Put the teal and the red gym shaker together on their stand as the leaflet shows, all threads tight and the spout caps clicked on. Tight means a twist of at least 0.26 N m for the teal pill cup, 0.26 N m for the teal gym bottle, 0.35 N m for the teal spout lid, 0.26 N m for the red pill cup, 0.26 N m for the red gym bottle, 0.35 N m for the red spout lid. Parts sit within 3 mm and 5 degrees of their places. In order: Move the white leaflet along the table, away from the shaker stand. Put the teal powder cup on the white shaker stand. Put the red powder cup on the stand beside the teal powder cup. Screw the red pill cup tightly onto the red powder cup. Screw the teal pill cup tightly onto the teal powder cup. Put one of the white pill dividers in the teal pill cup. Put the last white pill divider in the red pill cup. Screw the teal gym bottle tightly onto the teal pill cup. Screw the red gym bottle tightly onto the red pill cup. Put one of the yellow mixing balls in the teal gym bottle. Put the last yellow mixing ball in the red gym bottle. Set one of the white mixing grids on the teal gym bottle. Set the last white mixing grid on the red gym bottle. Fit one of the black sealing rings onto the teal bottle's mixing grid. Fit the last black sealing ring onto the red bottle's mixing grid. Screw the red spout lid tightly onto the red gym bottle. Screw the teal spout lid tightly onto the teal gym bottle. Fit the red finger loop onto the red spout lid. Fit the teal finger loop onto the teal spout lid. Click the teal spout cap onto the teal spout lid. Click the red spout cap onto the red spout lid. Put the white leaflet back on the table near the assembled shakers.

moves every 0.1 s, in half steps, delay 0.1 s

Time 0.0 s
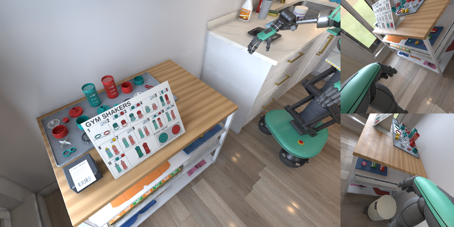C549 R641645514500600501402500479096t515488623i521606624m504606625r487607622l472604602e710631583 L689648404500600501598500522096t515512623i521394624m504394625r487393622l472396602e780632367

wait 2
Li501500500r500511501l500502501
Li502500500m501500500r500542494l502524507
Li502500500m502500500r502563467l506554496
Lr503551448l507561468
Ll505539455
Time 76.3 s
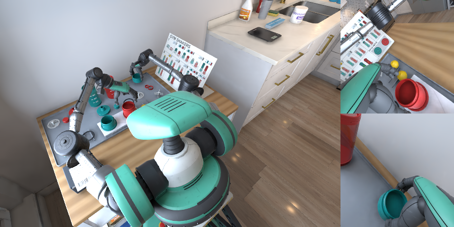C549 R440682498500600500420500560065t515507625i524588626m506587625r490543556l478541551e521647429 L438666421500600500404500472086t515504624i524403625m506403625r490460566l479461559e404642338

L500500500
hold
hold
hold
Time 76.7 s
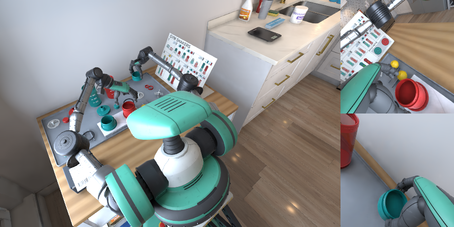C549 R440678498500600500420500560065t515507625i524588626m506587625r490543556l478541551e520645428 L438666421500600500404500472086t515504624i524403625m506403625r490460566l479461559e404642338

L501498498
L502496497
L503496495
hold
hold
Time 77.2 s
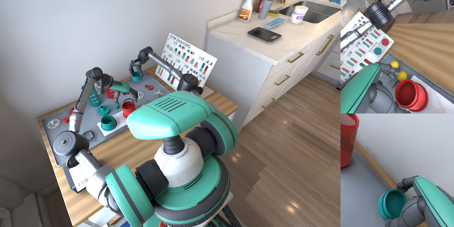C549 R440678498500600500420500560065t515507625i524588626m506587625r490543556l478541551e520645428 L438666420500600500404500472086t515504624i524403625m506403625r490460566l479461559e404642338

hold
R497488493 L490498493t500494500i500506500m500505500e496494492
R495472485500496500500 L477496485t500489500i500512500m500511500e488494482
R492450468500488500500 L458490470502496501500t500487500i500514500m500513500e476498467
R489436452500482500500 L438492459500492500500t500487500i500514500m500512500e469504456
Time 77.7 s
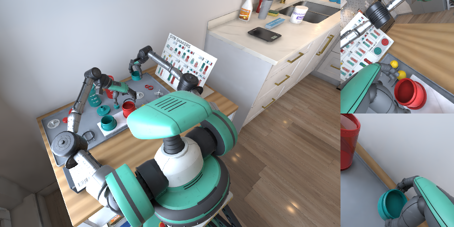C549 R440675497500600500420500559065t515507625i524588626m506587625r490543556l478541551e521644428 L436665419500600500404500472075t515498624i524409625m506408625r490460566l479461560e403641336

R483422436500474500500 L423492449500488500500t500488500i500513500m500512500e465504444
R481420427500468500500 L415498444500486500500t500489500i500511500m500512500e464506438
R480422422500466500500 L412502442500486500500t500491500i500504500m500506500e468508436
R478426421498466499500 L410508443500488500500t500498500i500503500m500505500e473510439
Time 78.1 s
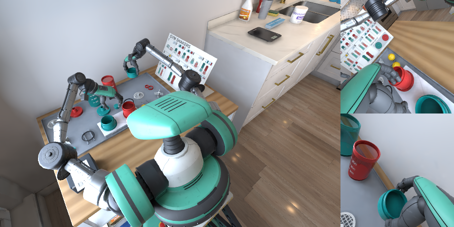C549 R436660484500600501410500544065t515508625i524587626m506587625r490543556l478541551e522639428 L420664409500600501407500464043t515483624i524426625m506424625r490460566l479461560e395642324

R477432415498466499500 L412512442500488500500t500498500e478508440
R476450410498464499500 L412518442498486499500t500498500m500502500e481512442
R473466403499464502500 L412518444498486499500t500488497i499506499m500505498r500500498l500499498e486510445
R473486396499466502500 L412522444499488502500t500499500i499500500m500501500r499500500l501500500
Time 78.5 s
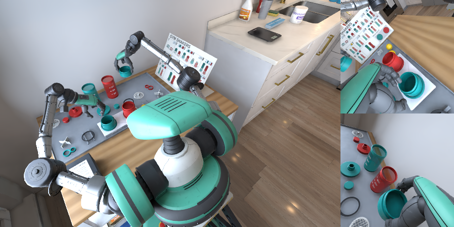C549 R431646466500600501402500519065t515508625i524587626m506587625r490543556l478541551e520633426 L401667396500600501411501455035t515479624i524429625m506429625r490460566l479461560e390645310

R472494393498466499500e499502497 L412522444499488502500t500492498i499504499m500504499r500500499l500500499
R471500392498466499500 L415524444499486502500t500505502i501497501m500498502r500500501l500500501
R469504391498466499500 L415528444500486500500t500504501i501498501m500498501r500500501
R471512392498466499500 L418532446500486500500
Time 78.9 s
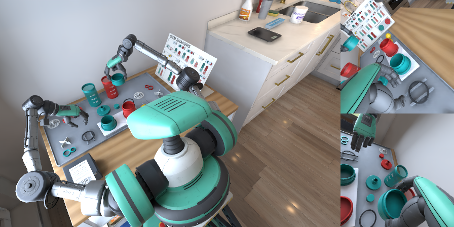C549 R425644443500600501400500493065t515508625i524587626m506587625r490543556l478541551e519634426 L381672384500600500416500446026t515472623i523432625m506432624r490460565l479461559e388647300

R472526398497466501500 L427532454499488502500
R474536401499466502500 L442530461499492502500e499502483
R475546404500466500500 L460522474
R475550407498468499500 L475512483500498500500
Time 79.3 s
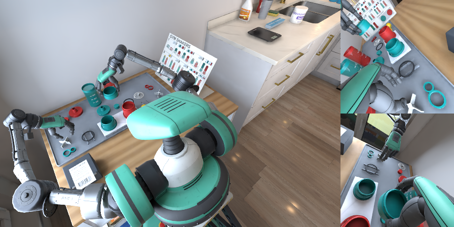C549 R418649420500600501405500468065t515508625i524587626m506587625r490543556l478541551e514638424 L365679374500600500421500439033t515477624i524429626m506429625r490460566l478461559e388650294

R479552419498472499500e476526489
R483550436499478502500e483522493
R490538457499486502500
R495528475 L500500500
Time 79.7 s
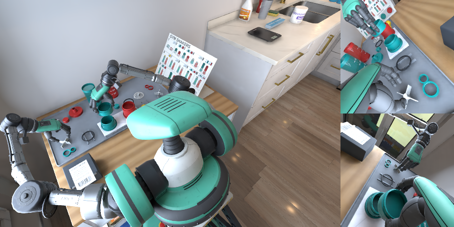C549 R413660403500600501414500448065t515508625i524587626m506587625r490543556l478541551e509644422 L362681372500600500421501438034t515477624i524429626m506429625r490460566l478461559e388650294

R498512489500498500500
R499504497
hold
hold
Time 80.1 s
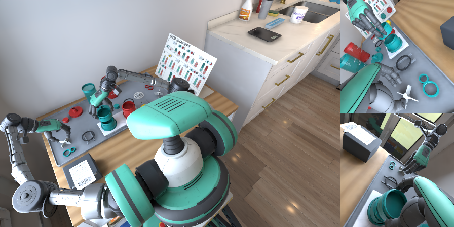C549 R412664399500600500416500446065t515507625i524587626m506587625r490543556l478541551e508646422 L362681372500600500421500438034t515477624i524429626m506429625r490460566l478461559e388650294

hold
hold
R502498501
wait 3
R498506499 L499506497
R497516501 L498514496
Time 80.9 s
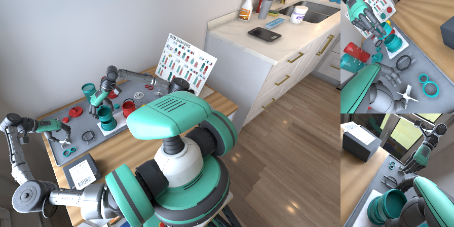C549 R412664400500600500416500446065t515507625i524587626m506587625r490543556l478541551e508646422 L362681372500600500421500438034t515477624i524429626m506429625r490460566l478461559e388650294

R497524501 L497522498
R497528501 L497524498
R500528500 L498522499
R501522498 L500520500
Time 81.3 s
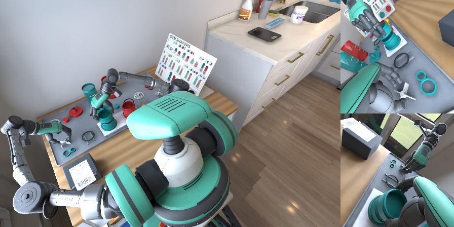C549 R412669400500600500416500446065t515507625i524587626m506587625r490543556l478541551e508649422 L361685372500600500421500438034t515477624i524429626m506429625r490460566l478461559e388651293

R501516498 L500514500
R500510500 L501508498
R500504500 L501504498
hold
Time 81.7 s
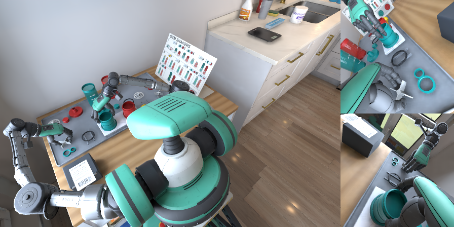C549 R412673400500600500416500446065t515507625i524587626m506587625r490543556l478541551e509651423 L361689372500600500421500438034t515477624i524429626m506429625r490460566l478461559e388653293

hold
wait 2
R500502500
R500506500
R501510498500510500500
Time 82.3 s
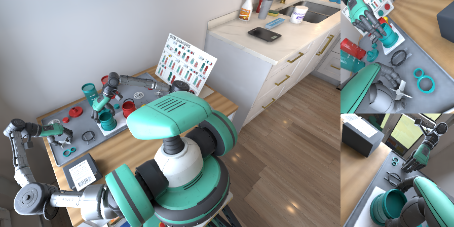C549 R412673400500600500416500446065t515507625i524587626m506587625r490543556l478541551e509651423 L361689371500600500421500438034t515477624i524429626m506429625r490460566l478461559e388653293

R503510499500528500500
R502510501500552500500
R502508501501576498500
R502508501501590498500
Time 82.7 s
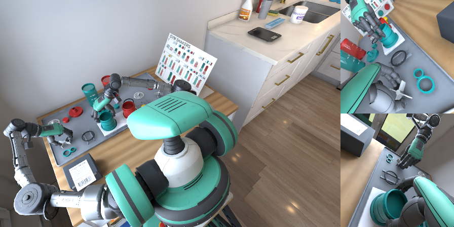C549 R412674400499600500409500459065t513508625i524587626m506587625r490543556l478541551e512651424 L361689371500600500421500438034t515477624i524429626m506429625r490460566l478461559e388653293

R503508499500594500500i497483498
R503508499500594500500
R502508501501594498500
R502508501501594498500
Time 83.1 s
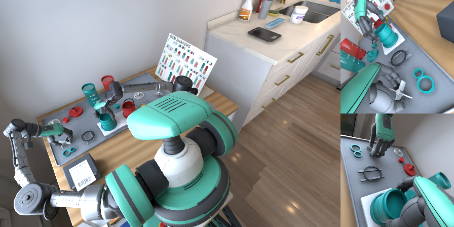C549 R412674400500600500405500531065t514508625i524587625m506587625r490543556l478541551e512645424 L361689371500600500421500438034t515477624i524429626m506429625r490460566l478461559e388653293

R503506499501594498500
R503506499503596499500
R503506499503596499500
R503506499503584499500
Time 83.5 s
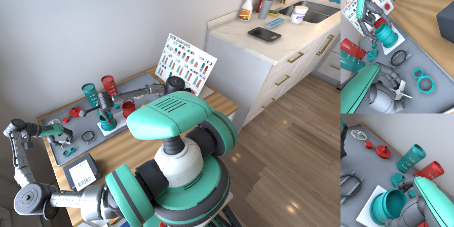C549 R412674400499600499447500585065t515507625i523587625m506587625r490543556l478541551e501641416 L361689371500600500421500438034t515477624i524429626m506429625r490460566l478461559e388653293

R503508499501564498500
R503506499501542498500
hold
hold
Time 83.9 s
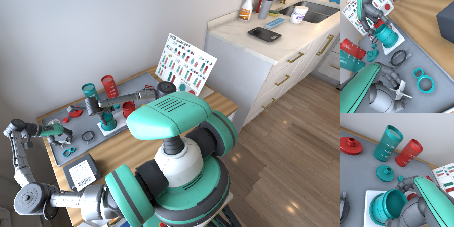C549 R412674399499600500493500600065t515507625i523587625m506587625r490543556l478541551e492640406 L361689371500600500421500438034t515477624i524429626m506429625r490460566l478461559e388653293

hold
R500498500t501517499i499491500m500492499
R500494500t499500500i500499500m500499500e498488496
R503492499t500499500i500501500m500501500e501482498
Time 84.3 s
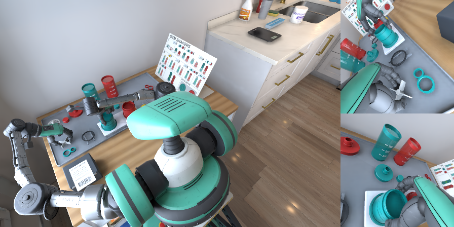C549 R412674399500600500495500600066t515507625i523588625m506587625r490543556l478541551e491640406 L361689371500600500421500438034t515477624i524429626m506429625r490460566l478461559e388653293

R503490499t500499500i500502500m500502500e506478499
R501492498500502500500t500499500i500503500m500502500e502488497
R500496500500498500500t500498500i500503500m500503500e500496500
R500500500500480500500t500493500i500507500m500508500r500498504l500500502e514486514
